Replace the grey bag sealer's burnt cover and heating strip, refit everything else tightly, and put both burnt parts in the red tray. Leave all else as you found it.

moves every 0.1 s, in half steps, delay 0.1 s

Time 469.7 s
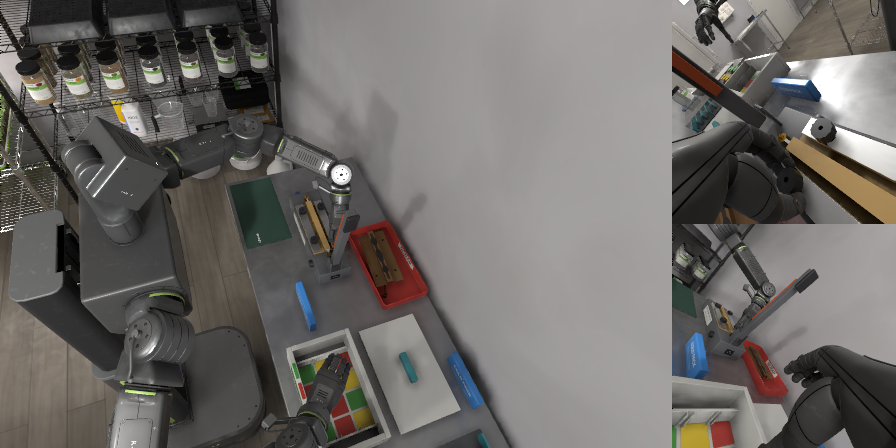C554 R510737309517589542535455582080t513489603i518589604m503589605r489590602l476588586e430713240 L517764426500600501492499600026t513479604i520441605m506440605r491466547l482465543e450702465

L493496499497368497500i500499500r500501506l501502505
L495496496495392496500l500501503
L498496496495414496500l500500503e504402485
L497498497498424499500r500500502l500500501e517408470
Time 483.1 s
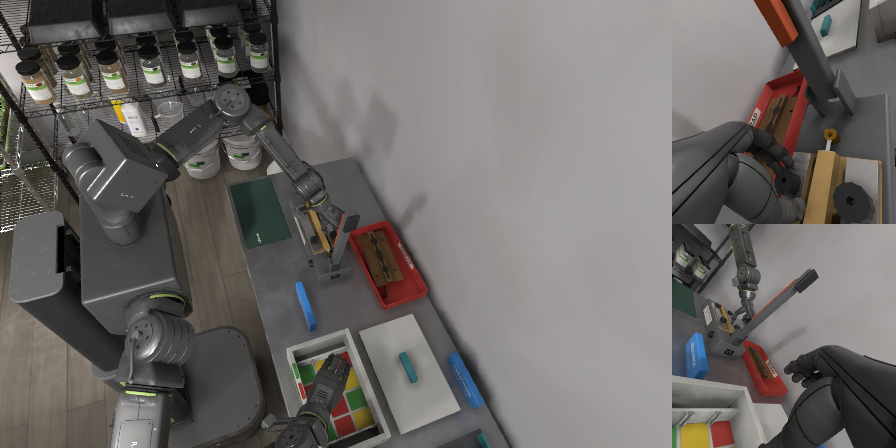C554 R510737309517589542535455582080t513489603i518589604m503589605r489590602l476588586e430714239 L516764425498600501406498533029t510481604i520439605m505439605r492466554l482466548e441684473

L502496501501370496500t504501501i500502500m500501500e545538465
L500498497501394496500t503496501i500507500m500506500
L500498497503436497500t502498501i500505500m500510500
Lt500497500i500505500m500504500
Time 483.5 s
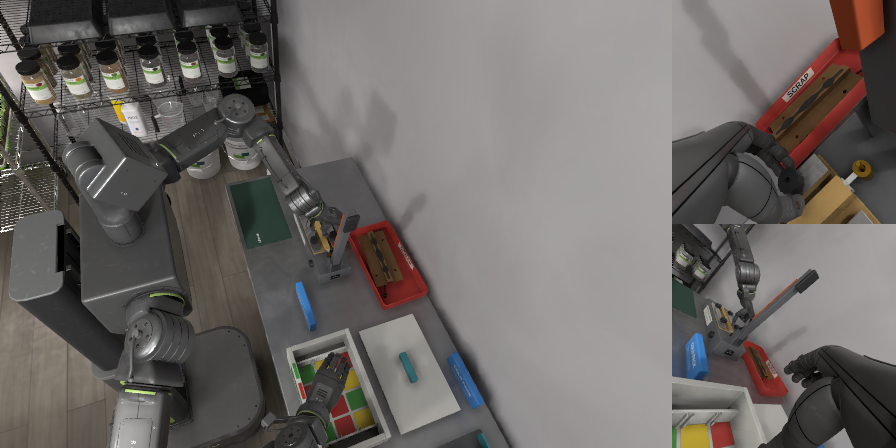C554 R510737310517589541535455582080t513489603i518589604m503589605r489590602l476588586e430714239 L516764426500600500405499468025t512478604i520442605m505441605r492467555l482467550e445691470

Lt500496500i500505500m500499500
Lt500497499i500502499m500503499
Lt501489497i499505498m500508497r500499499l500500498
Lt502484495i498508497m500511496r500500497
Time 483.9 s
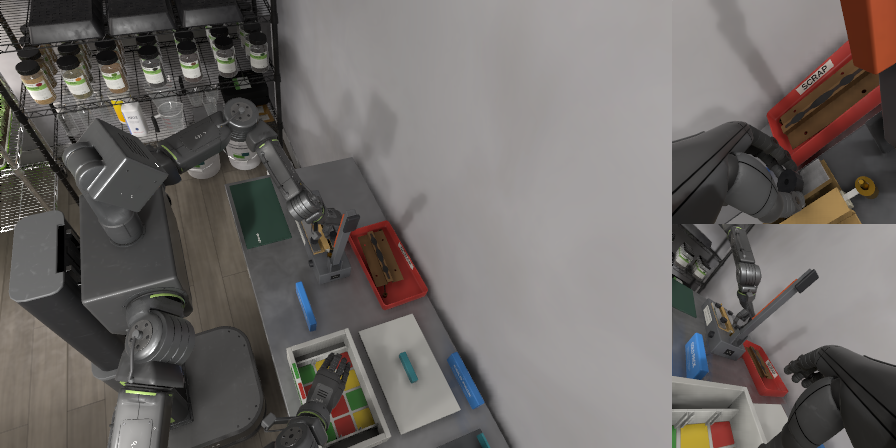C554 R510737309517589541535455582080t513489603i518589604m503589605r489590602l476588586e430714239 L516764425500600500409500458019t513476604i520445606m505443606r492467555l482467550e447692468

Lt501486495
Lm499509497l501500498
Lt501487496i499507498r500500498
Lr500500498l501500498
hold
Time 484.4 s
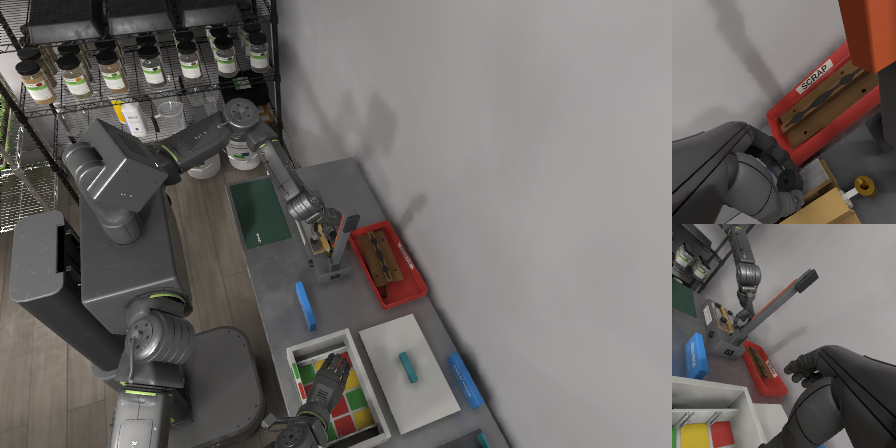C554 R510737309517589542535455582080t513489603i518589604m503589605r489590602l476588586e430714239 L516764425500600501409500458017t513475604i520446605m505444605r492467552l483467547e447692468

L496500502498514499500r500500498l500500498
L496500502499558502500
L496500502499600502500t501485496i499508498m500509497r500500498l500500498e455482538
L495500503499620502500t500483494i499509497m500510496r500499498l500499499
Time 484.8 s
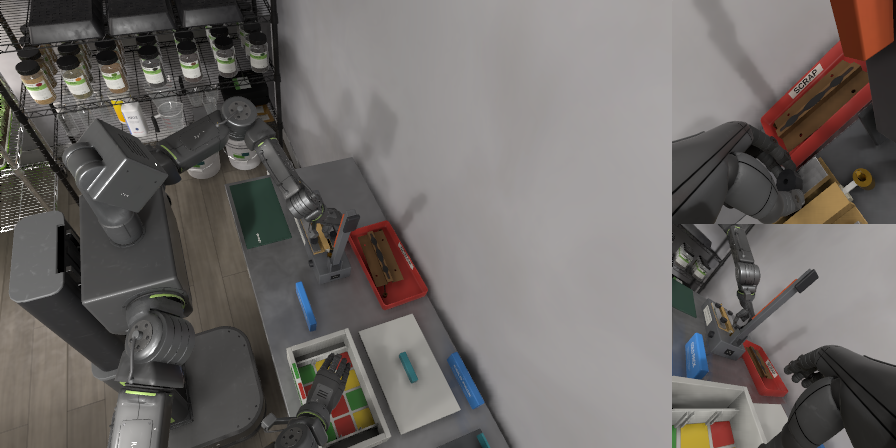C554 R510737309517589542535455582080t513489603i518589604m503589605r489590602l476588586e430714239 L516764425499600500404499473017t514475604i520446605m505445605r492467550l483467545e446692470

L495500503498618499500t500482494i499510497m500511496l500499499
L497500503498608499500t500482493m500512495
L499498504498600499500t499482493i498511496r499499499l500499499
L500498503498592499500
